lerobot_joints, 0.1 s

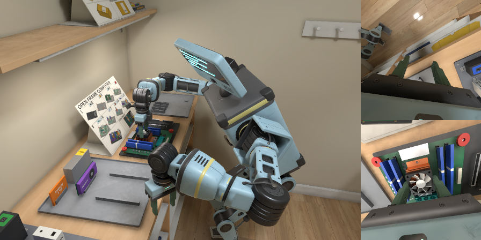R joints 126 29 -84 97 -87 97 -92, 525 -116 80, 0 0 -100, -33 -94 0, 59. L joints 144 74 -99 109 -81 99 -27, 459 411 112, 1 0 -100, 89 46 1, 58. Torso joints 317. Base. Camera 492 1002 786, -12 -86 -50, -99 13 2
{"right_j1.pos": 125.8, "right_j2.pos": 29.2, "right_j3.pos": -83.9, "right_j4.pos": 97.1, "right_j5.pos": -86.7, "right_j6.pos": 97.0, "right_j7.pos": -92.3, "right_grip.pos": 53, "left_j1.pos": 143.9, "left_j2.pos": 73.7, "left_j3.pos": -98.8, "left_j4.pos": 109.1, "left_j5.pos": -81.1, "left_j6.pos": 98.5, "left_j7.pos": -26.9, "left_grip.pos": 52, "t1.pos": 317.1, "forward.pos": 0.0, "left.pos": 0.0, "turn_left.pos": 0.0}

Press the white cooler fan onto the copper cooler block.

{"right_j1.pos": 126.0, "right_j2.pos": 28.9, "right_j3.pos": -83.8, "right_j4.pos": 96.5, "right_j5.pos": -86.3, "right_j6.pos": 97.5, "right_j7.pos": -92.5, "right_grip.pos": 63, "left_j1.pos": 143.8, "left_j2.pos": 73.7, "left_j3.pos": -98.9, "left_j4.pos": 109.1, "left_j5.pos": -81.1, "left_j6.pos": 98.5, "left_j7.pos": -26.9, "left_grip.pos": 52, "t1.pos": 317.4, "forward.pos": 0.0, "left.pos": -0.2, "turn_left.pos": 0.0}
